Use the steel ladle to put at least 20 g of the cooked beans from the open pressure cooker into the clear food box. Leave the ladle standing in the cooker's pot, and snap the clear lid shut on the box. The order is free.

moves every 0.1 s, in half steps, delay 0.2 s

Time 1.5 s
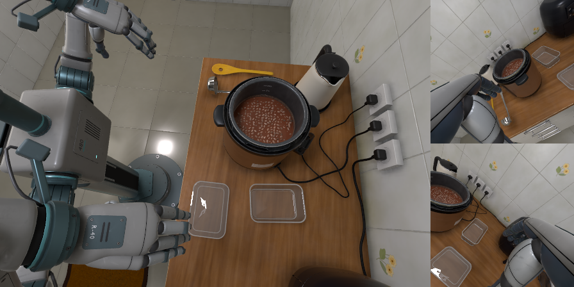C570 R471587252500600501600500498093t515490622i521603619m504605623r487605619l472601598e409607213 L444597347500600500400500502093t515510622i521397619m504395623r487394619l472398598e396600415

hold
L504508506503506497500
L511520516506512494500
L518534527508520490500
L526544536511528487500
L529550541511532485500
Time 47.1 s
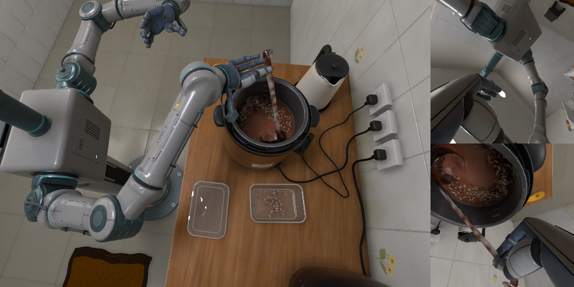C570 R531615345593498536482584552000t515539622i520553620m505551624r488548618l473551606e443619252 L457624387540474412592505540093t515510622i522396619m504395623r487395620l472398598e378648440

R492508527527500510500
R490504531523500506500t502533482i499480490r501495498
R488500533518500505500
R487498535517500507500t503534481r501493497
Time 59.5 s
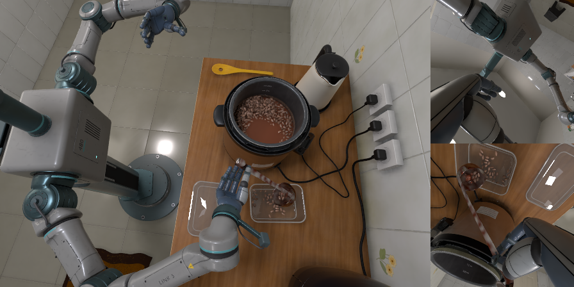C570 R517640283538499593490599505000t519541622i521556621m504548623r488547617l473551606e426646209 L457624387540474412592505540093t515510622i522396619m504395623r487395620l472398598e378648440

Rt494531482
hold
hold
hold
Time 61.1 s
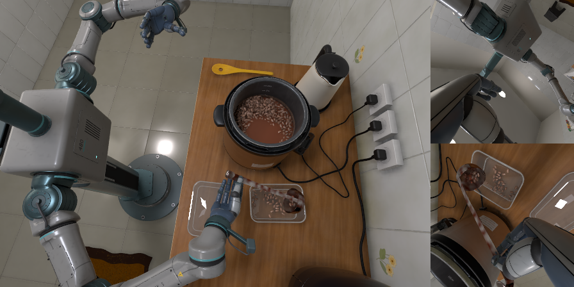C570 R511651276527499596520598495000t518541622i521556621m504549623r488547617l473551606e414651200 L457624387540474412592505540093t515510622i522396619m504395623r487395620l472398598e378648440

R477542490492490473500
R479544490492490471500
R481544491492492471500t493532481m500499499
R483546491494494470500
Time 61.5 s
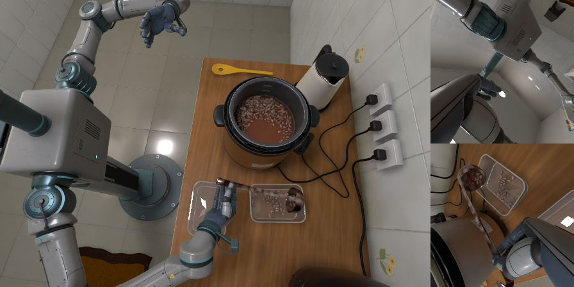C570 R506661274519501598541591491000t518541622i521556621m504549623r488547617l473551606e406653196 L457624387540474412592504540093t515510622i522396619m504395623r487395620l472398598e378648440

R487546491494494470500
R489548491494494470500
R491548493494494470500
R494540494496496474500
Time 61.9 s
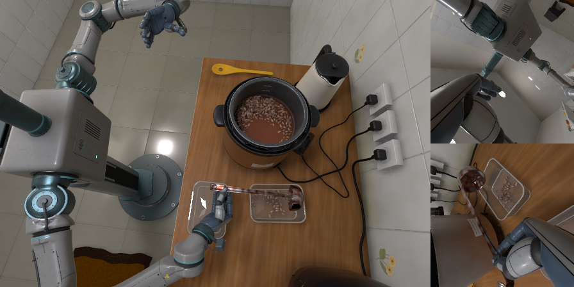C570 R503671272515502599560579490000t518541622i521556621m504549623r488547617l473551606e399654194 L457624387540474412592504540093t515510622i522396619m504395623r487395620l472398598e378648440

R494530496497498480500
R496518496
R498506498500498496500
R500500500
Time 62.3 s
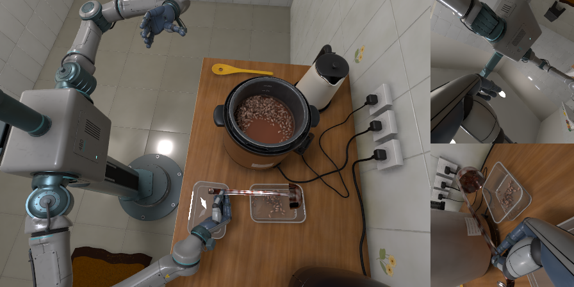C570 R501680271512503599572568489000t518541622i521556621m504549623r488547617l473551606e397654193 L457624387540475412592505540093t515510622i522396619m504395623r487395620l472398598e378648440

hold
hold
hold
R500498502
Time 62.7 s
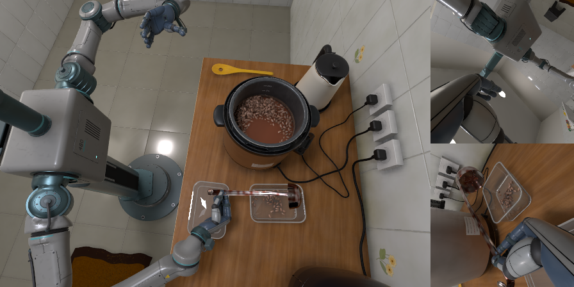C570 R501680271512503599573568490000t518541622i521556621m504549623r488547617l473551606e397654193 L457624387540474412592505540093t515510622i522396619m504395623r487395620l472398598e378648440

hold
hold
hold
R504486504503502508500
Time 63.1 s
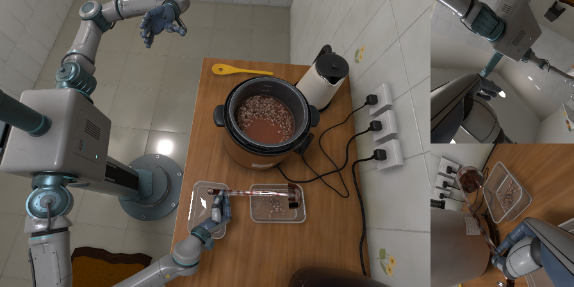C570 R501680271512503599573568490000t518541622i521556621m504549623r488547617l473551606e397654194 L457624387540474412592504540093t515510622i522396619m504395623r487395620l472398598e378648440

R509470507505506518500
R511456509506506526500
R513448511506506532500e525504508
R515446513508508533500
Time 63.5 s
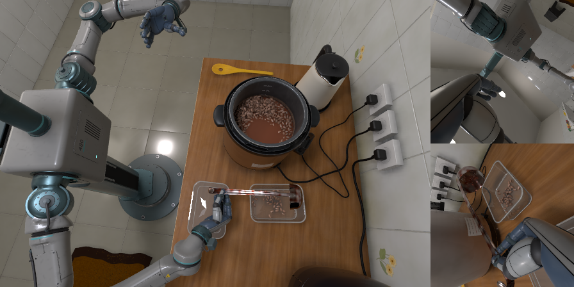C570 R502675272514501599565575490000t518541622i521556621m504549623r488547617l473551606e399654194 L457624387540474412592504540093t515510622i522396619m504395623r487395620l472398598e378648440

R515446513509508535500
R515444513508508533500
R515444513508508533500
R515446513508508533500
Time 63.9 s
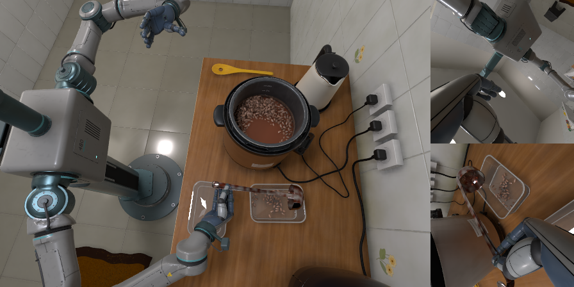C570 R506664275519500598542590492000t518541622i521556621m504549623r488547617l473551606e407654197 L457624387540474412592505540093t515510622i522396619m504395623r487395620l472398598e378648440

R515444513508508533500
R515444513508508533500
R517446513510508533500
R521446512512512531500
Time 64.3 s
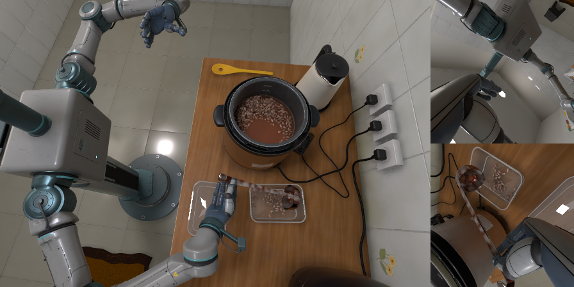C570 R509652277526499597516599496000t518541622i521556621m504550623r488547617l473551606e416650202 L457624387540474412592505540093t515510622i522396619m504395623r487395620l472398598e378648440

R527448510512514529500
R531452510514516527500
R537452509516520525500
R539456507516522525500
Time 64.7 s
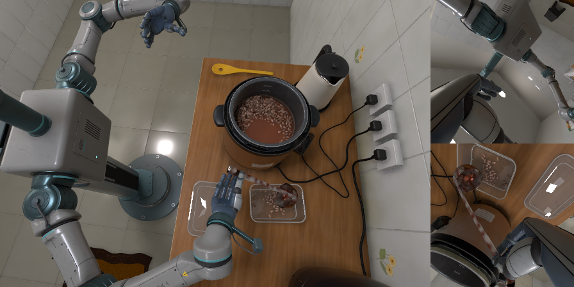C570 R515640280535498594491600505000t518541622i521556621m504550623r488547617l473551606e425646208 L457624387540474412592504540093t515510622i522396619m504395623r487395620l472398598e378648440

R538456505514522525500
R538456505514522523500
R539454507516524523500t494531481m500495498
R538454505518524523500
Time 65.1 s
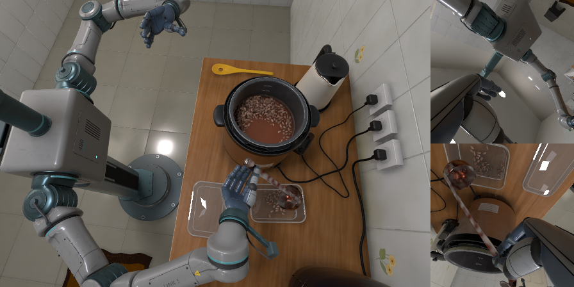C570 R524630281550497587473594519000t517541622i521556621m504551624r488547617l473551606e432641215 L457624387540474412592505540093t515510622i522396619m504395623r487395620l472398598e378648440

R538456503518524523500
R536458495518524521500m501493497r500499500
R533456488519524519500
R531458482523524516500
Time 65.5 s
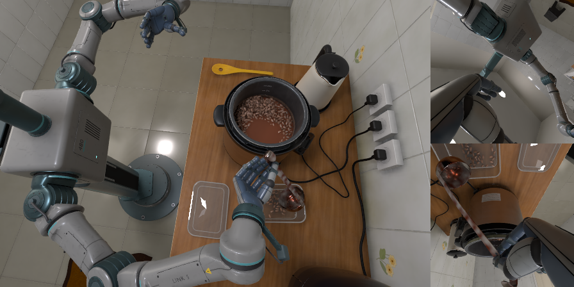C570 R533621282565497576461585537000t516541622i521555621m503551624r488547618l473551606e437636223 L457624387540474412592505540093t515510622i522396619m504395623r487395620l472398598e378648440

R530458478525524514500
R530460474523524514500
R530456474523524516500
R528456476523524514500
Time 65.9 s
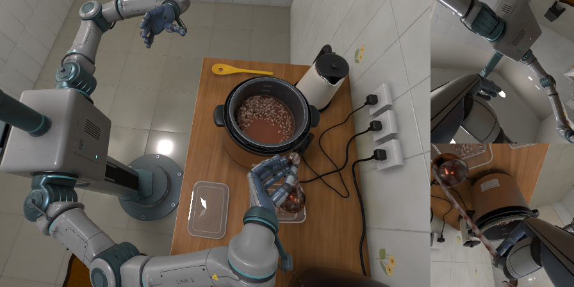C570 R540612277578495562459571557000t516541622i521555621m504551624r488547618l473551606e439633227 L457624387540474412592504540093t515510622i522396619m504395623r487395620l472398598e378648440

R526456478525524514500r501497499
R523452480525524514500
R517446485523522512500
R502434498521518510500
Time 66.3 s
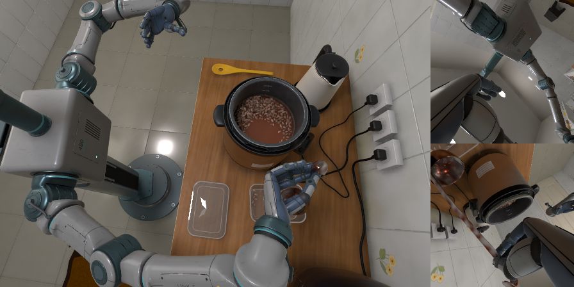C570 R547602271588495547463553576000t515540622i521554621m504552624r488548619l473551606e440628232 L457624387540474412592505540093t515510622i522396619m504395623r487395620l472398598e378648440

R489424509521518509500
R479416518521516507500
R474414522520514505500
R474420530518512503500
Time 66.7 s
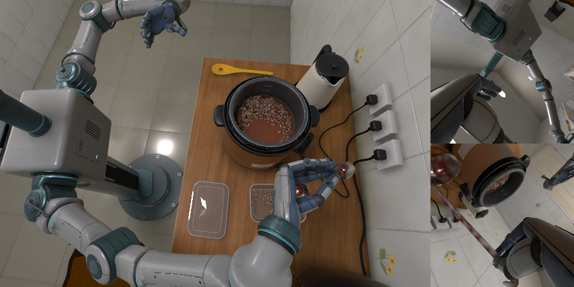C570 R547587271594497533471537588000t515540622i521553621m504552624r488548619l473551606e439622234 L457624387540474412592505540093t515510622i522396619m504395623r487395620l472398598e378648440

R479432540514508503500
R482454559t497533481r501495498
R487476575
R492494587496498498500
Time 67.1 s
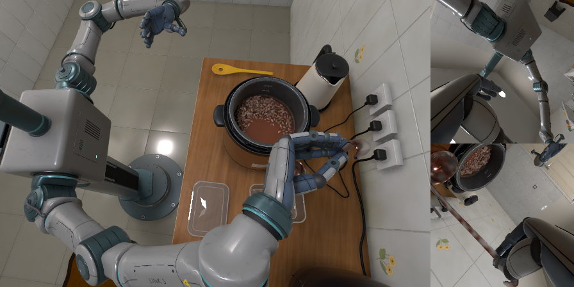C570 R543573276597496526476526594000t515539622i521553620m504552624r488549619l473551606e438618236 L457624386539474412592504540093t515510622i522396619m504395623r487395620l472398598e378648440

R495504593494494498500
R495508595492492497500
R495508597492492497500
R495508597492494499500
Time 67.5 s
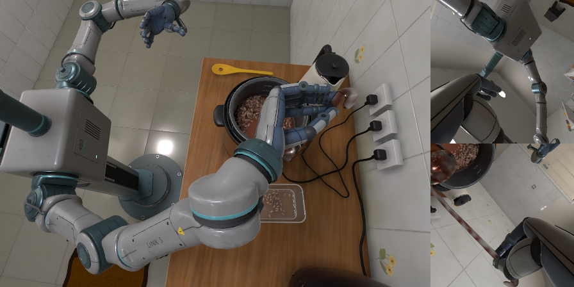C570 R540570297596497528474528592000t515539623i521552620m504552624r488549619l473551606e439616244 L457624387539474412592505540093t515510622i522396619m504395623r487395620l472398598e378648440

R495508595492494499500
R494508581494494496500
R496506560496496496500
R498504532
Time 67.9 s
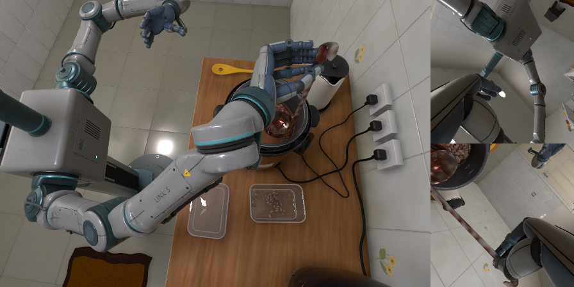C570 R539572318594497533470534589000t515539623i521552620m504552624r488549619l473551606e441614254 L457624387539474412592505540093t515510622i522396619m504395623r487395620l472398598e378648440

R499500510498498500500
hold
hold
R497512510492500497500
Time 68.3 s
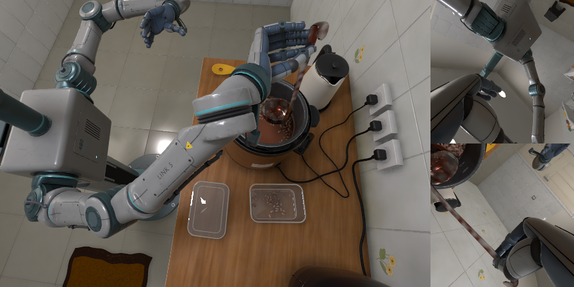C570 R539573324594497535469536588000t515539623i521552620m504551624r488548619l473551606e441613257 L457624387540474412592505540093t515510622i522396619m504395623r487395620l472398598e378648440

R493526521481500493500
R490538529473500492500
R487544535469500490500
R485548537467500488500e504508500
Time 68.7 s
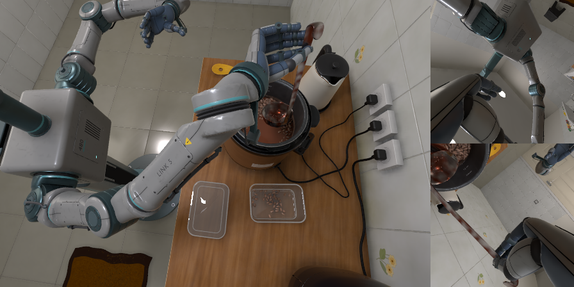C570 R538577327593497535470545584000t515539623i521552620m504551624r488548619l473551606e441614257 L457624387540474412592505540093t515510622i522396619m504395623r487395620l472398598e378648440

R485550537465500489500e502506502
R487550537465500489500
R489548535465500489500
R490548527469500490500t498533481
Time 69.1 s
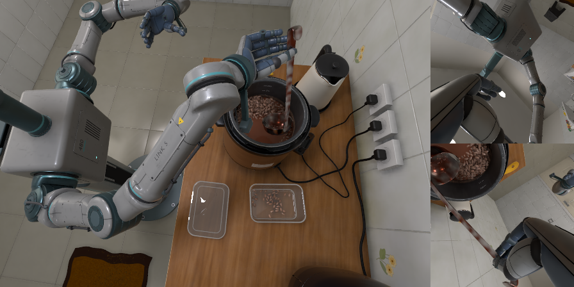C570 R534587335593497536475567570000t515539623i521553620m504551624r488548619l473551606e441615257 L457624387540474412592505540093t515510622i522396619m504395623r487395620l472398598e378648440

R491548519475500492500
R495550514477500492500
R497550512477500492500
R495550512477500494500
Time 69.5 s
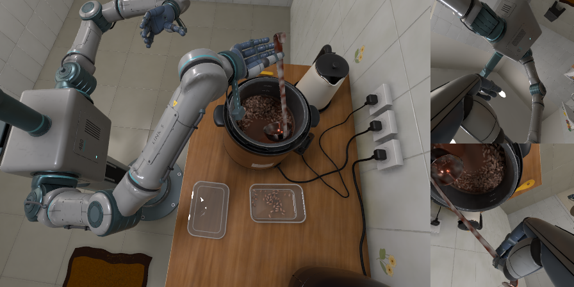C570 R532598341593498537481582554000t515539623i521553620m504551624r488547618l473551606e442615256 L457624387539474412592504540093t515510622i522396619m504395623r487395620l472398598e378648440

R495546510480500495500
R497546508492500497500
R498544506506500502500m500495498r499500500
R498538506519500507500
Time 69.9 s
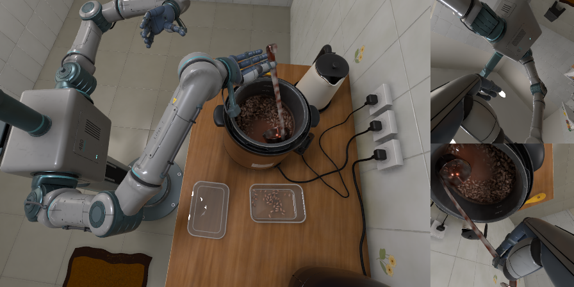C570 R531609344593498537485590541000t516539623i521553621m504550624r489545618l473551606e442617255 L457624387540474412592505540093t515510622i522396619m504395623r487395620l472398598e378648440

R497530508527500510500
R493522515531500512500t498533481m501493496r501499499
R493514519533500512500
R492510525527500510500r502494497
